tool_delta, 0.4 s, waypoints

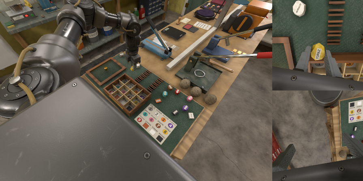R 340 266 -7, 0 100 0, -74 0 67, 110. L -20 572 593, 0 100 1, 52 1 -86, 31. Base. Head 42 55. Camera 681, 0 82 57, 100 0 0

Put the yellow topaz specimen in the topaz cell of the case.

R499499500 L446608499499500581491 B500500500
